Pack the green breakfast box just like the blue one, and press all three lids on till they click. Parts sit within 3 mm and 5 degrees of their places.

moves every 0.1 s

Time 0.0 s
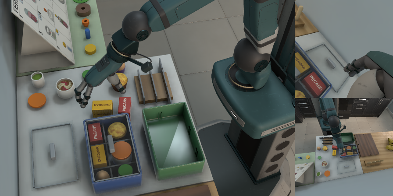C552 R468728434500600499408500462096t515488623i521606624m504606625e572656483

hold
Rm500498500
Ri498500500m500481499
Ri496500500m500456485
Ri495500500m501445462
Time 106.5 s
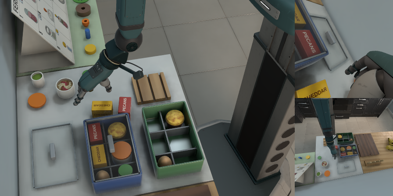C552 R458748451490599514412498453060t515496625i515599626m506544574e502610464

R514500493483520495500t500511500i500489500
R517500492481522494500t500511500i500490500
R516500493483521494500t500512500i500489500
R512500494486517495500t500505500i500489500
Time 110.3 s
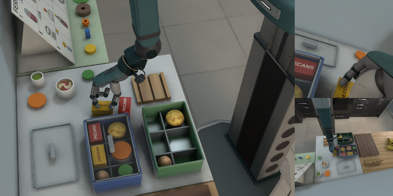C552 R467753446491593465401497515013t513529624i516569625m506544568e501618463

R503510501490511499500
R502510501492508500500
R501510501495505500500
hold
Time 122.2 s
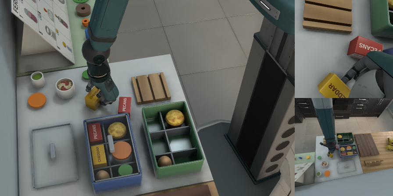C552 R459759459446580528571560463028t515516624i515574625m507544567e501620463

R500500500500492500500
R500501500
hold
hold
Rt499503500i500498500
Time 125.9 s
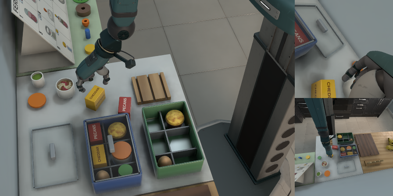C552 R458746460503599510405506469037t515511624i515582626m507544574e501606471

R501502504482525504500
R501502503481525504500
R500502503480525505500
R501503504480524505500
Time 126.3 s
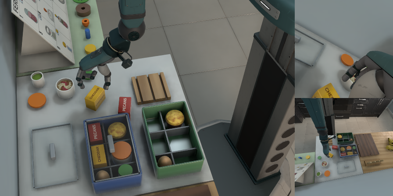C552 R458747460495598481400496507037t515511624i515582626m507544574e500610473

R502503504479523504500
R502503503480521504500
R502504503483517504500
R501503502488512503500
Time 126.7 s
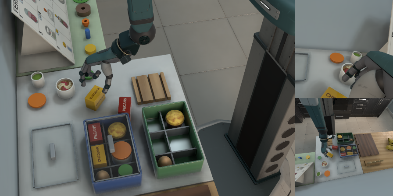C552 R458748460479588457408497539037t515511624i515582626m507544574e498616475

hold
hold
R500500501500500500500
hold
R500505501499501500500
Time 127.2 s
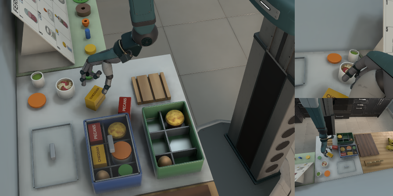C552 R458748460476586454410498543037t515511624i515582626m507544574e498617475

R500514502498502501500
R501518502497502502500
R501516501
R500511500
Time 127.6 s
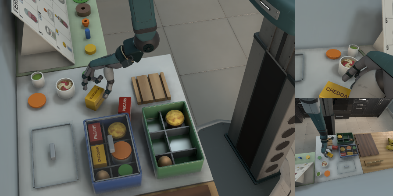C552 R458755461474584452411498546037t515511624i515582626m507544574e498625475

R500505500500500500500
R500501501
hold
hold
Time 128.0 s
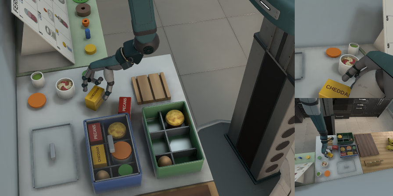C552 R458756461473584452411498546037t515511624i515582626m507544574e498626475

hold
Rt500505500i500495500
hold
Ri500495500
Rt500504500i500495500
Rt500504500i500495500
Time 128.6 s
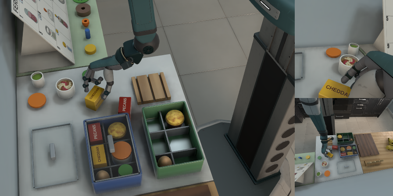C552 R458756461473584452411498546029t515516624i515576626m507544574e498626475

Rt500504500i500494500
Rt500504500i500494500
Rt500504500i500494500
Rt500504500i500499500
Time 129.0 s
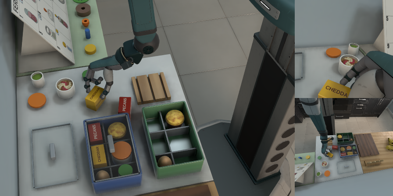C552 R458756461473584452411498546021t515521624i515570626m507544574e498626475

Rt500501500i500497499
Rt500504499i500494498m500500498
Rm500500497
Rt500505499i501494499m500500497
Ri501495500m500500497
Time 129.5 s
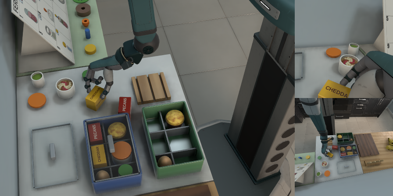C552 R458756461473584452411498546021t515520624i515569625m507544572e498626475

Rm500500497
R500500500502498499500m500500497
R499500499504497498500
hold
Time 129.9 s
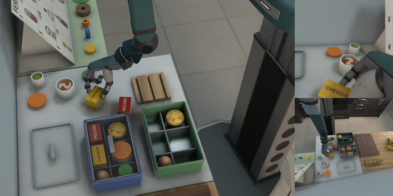C552 R458756461476586454410498544021t515520624i515569626m507544568e498625475

R500500500501499499500
hold
hold
Rt501509499i501491498m500500499
R500499500t501514497i502486496m500500498
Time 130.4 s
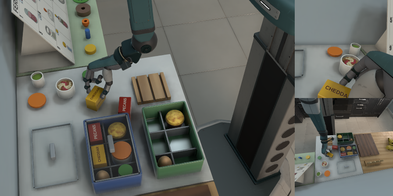C552 R458756461477586455410498543020t515521624i515568626m507544568e498625475

R500492500t501516497i502484496m500500497
R500481500t501517496i502484495m500500497
R501469499m500500497
R503461497500499501500m500501498
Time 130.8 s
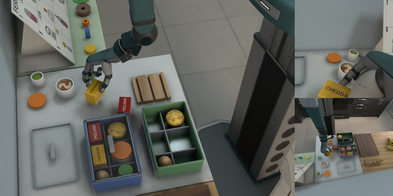C552 R458746461477586455410498543020t515521624i515568625m507544564e498617475

R512462490501496502500
R522470481501494502500
R530483472501491503500
R535494468501489505500
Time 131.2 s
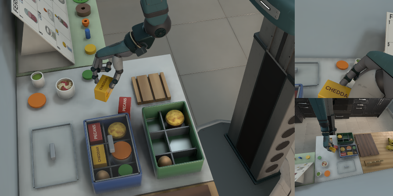C552 R469735452478586454406493532020t515521624i515568625m507545563e502605470

R538499466501488505500
R538500466501487505500
R539500465501486505500
R539500465500486505500
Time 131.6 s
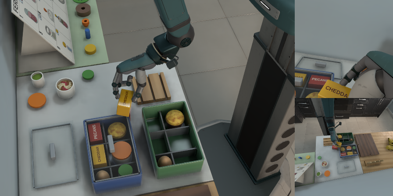C552 R485735438481585452402485513020t515521624i515568625m507545563e505609457

R539500466500486505500
R538500466500485505500
R538500466499485505500
R537500467499485505500
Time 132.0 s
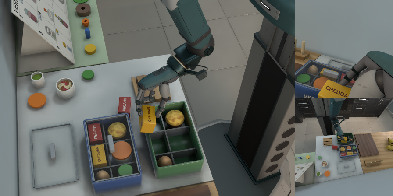C552 R502735423485584448403477491020t515521624i515568625m507545563e511615442

R531504474499488504500
R522506481499491502500
R512505490
hold
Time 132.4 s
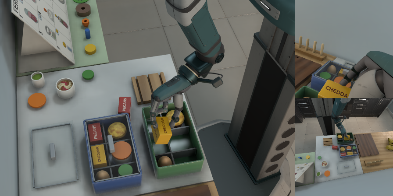C552 R510737417488583446405474481020t515521624i515568625m507545563e517619433

hold
hold
R499509499499500501500
R499518498498500501500
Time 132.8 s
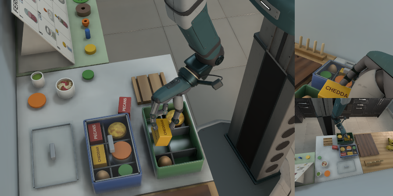C552 R509740416488583445405473481020t515521624i515568625m507545563e517622433

R499522499
R500522500
R500521501
R500519501
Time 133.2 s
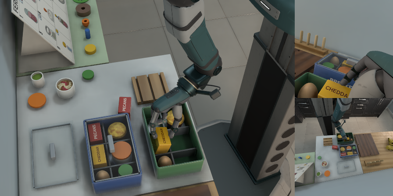C552 R509749416488582445405473481020t515521624i515568625m507545563e517632432

R500514501
R500509501
R500505501
hold
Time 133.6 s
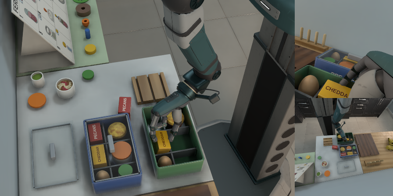C552 R509753416488582445405473481020t515521624i515568625m507545563e517637433

hold
hold
Rt501508499i501492499
Rt500501500i500499500
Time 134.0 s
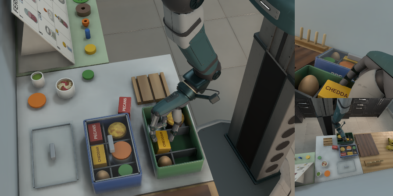C552 R509753416488582445405473481021t515521624i515568626m507545563e517637433

Rt500498500i500502500
Rt500497500i500502500
hold
R500500500t500501500i500503500m500499503
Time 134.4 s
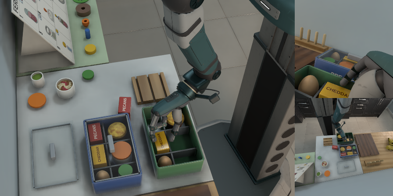C552 R509753416488582445405473481024t515518624i515570626m507545563e517637433

Rm500499506
hold
Ri500502500m499500506
hold
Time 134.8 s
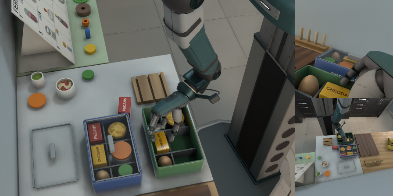C552 R509753416488582445405473481023t515520624i515572625m506544571e517637433

R499497500i500502500m500500502
R499493500i500502500m500500501
R500489500i500503500
R500485500i500501500
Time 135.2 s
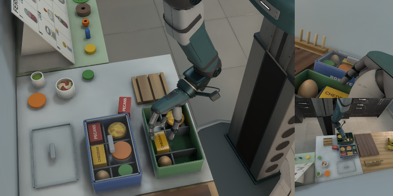C552 R509749416488582445405473481024t515520624i515574625m506544572e517634433

R500487500m500500501
Ri500499500m500500502
R500499500
hold
hold
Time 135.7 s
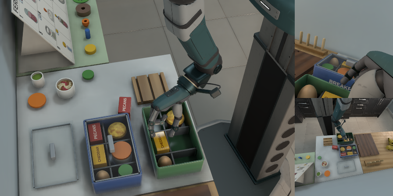C552 R509747416488582445405473481024t515520624i515574625m506544574e516631432

R501504497500498504500
R502508494499496508500
R503510493499495509500
R503509493499495509500
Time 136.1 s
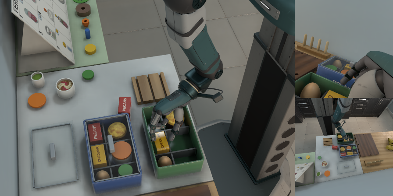C552 R510749414483581443409464477024t515520624i515574625m506544574e518637431

R501506495499497507500
R499504497499499504500
R497502498
R496500498
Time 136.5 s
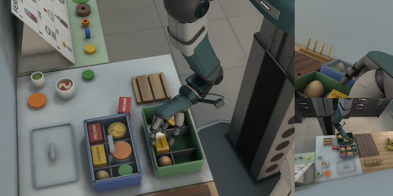C552 R509751412479579442413458475024t515520624i515574625m506544574e519641431

R497495499
R500490500
R501487501
R501487500
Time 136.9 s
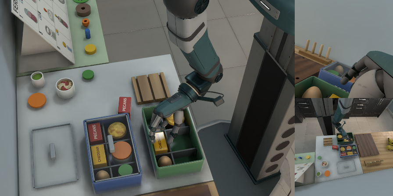C552 R509748412479579442413458475024t515520624i515574625m506544574e519638431

R500492500
R500497500
hold
hold
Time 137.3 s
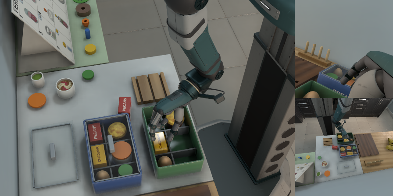C552 R509746412479579442413458475024t515520624i515574625m506544574e519636431

R493492509503503498500t500493500i500507500
R485486519505506495500
R477490529508510492500
R470498538510512489500
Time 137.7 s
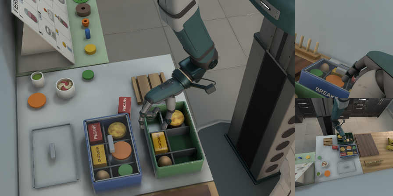C552 R502742422481585452407468482033t515514624i515580625m506544574e513626436

R467502542511513487500
R465503544510514487500
R465503544509513486500
R466503543509512486500
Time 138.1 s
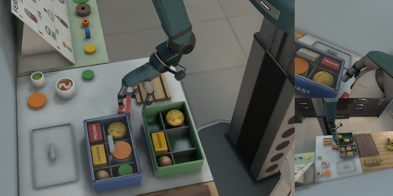C552 R487744440491594467401490498034t515513624i515581625m506544574e505613453

R474508534507509489500
R483513523504506493500
R491510513502503496500
R496503505501501499500
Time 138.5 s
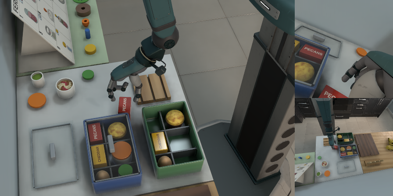C552 R481748449498596472400500506034t515513624i515581625m506544574e502611462

hold
hold
R501510502501499500500
R501519502502498500500
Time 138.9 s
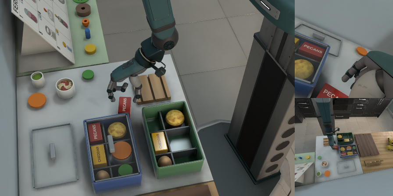C552 R482751449498596473400499504034t515513624i515581625m506544574e502613463

R501518502
R501513501
R500507500
R500502500
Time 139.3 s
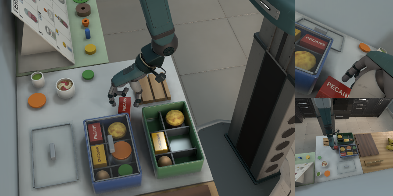C552 R482756450498597474400499504034t515513624i515581625m506544574e501619463

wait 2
Rt500506500i500495500
hold
Ri500495500
Rt500504500i500495500
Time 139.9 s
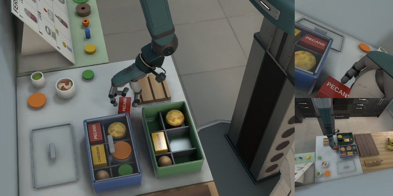C552 R482756450498597474400499504026t515519624i515576625m506544574e501619463

Rt500504500i500495500
Ri500495500
Rt500504500i500495500
Rt500504500i500499500
Rt500502499i500497499
Rt500503499i500495499m500500498
Rm500500497
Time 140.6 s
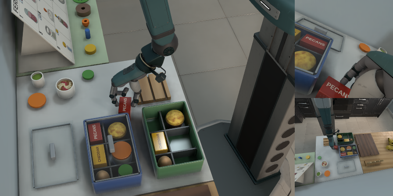C552 R482756450498597474400499504020t515522624i515571625m506544574e501619463

Rt501505499m500500497
Rm500500497
R500500501498502500500m500500497
R500501501496504500500i501495499m500500497
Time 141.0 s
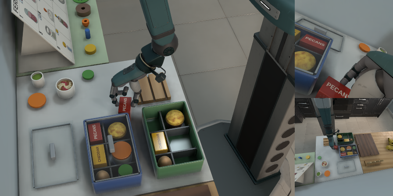C552 R481756450498596473400499505020t515522624i515571625m506544569e501619463

R500501501496505500500
R501501501496505500500
R501500500497503500500
R500500500
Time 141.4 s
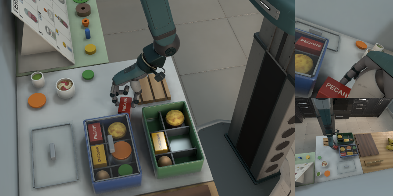C552 R482756450496595468401499512020t515522624i515570625m506544568e501620463

hold
hold
Rt500506499i501494499
R500498500t500511498i501489498m500500499
R500490500t501516497i502485497m500501498
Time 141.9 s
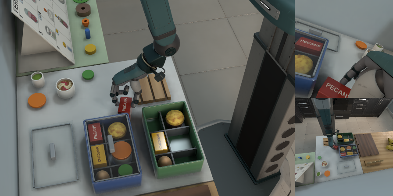C552 R482756450496595468401499512019t515522624i516570625m506544567e501620463

R500480500t501516497m500500497
R501468500i502485496m500500497
R505460500500499501500m500501498
R519463497500497503500m500501498
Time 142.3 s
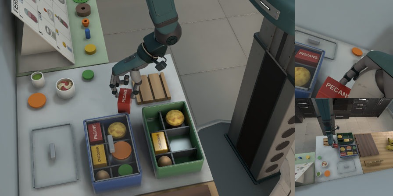C552 R482743450495595468401499511019t515523624i516569625m506544564e503607464

R534473495500494505500
R543486491500491508500
R544495487500488509500
R535500479500487509500
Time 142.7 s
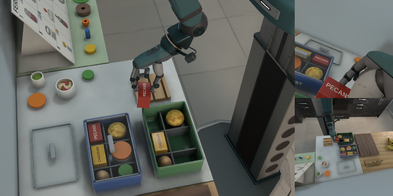C552 R499735447489594468401488498019t515523624i516569625m506545563e505607457

R524501473499486510500
R515504474499488508500
R508506479499492506500
R504504488498496503500
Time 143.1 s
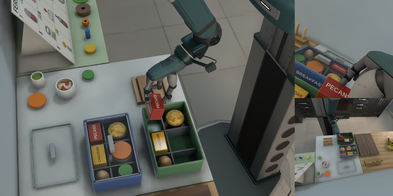C552 R505736436483592465405476482019t515523624i516569625m506545563e508615446

R502502496499498501500
hold
hold
R500509499500499500500
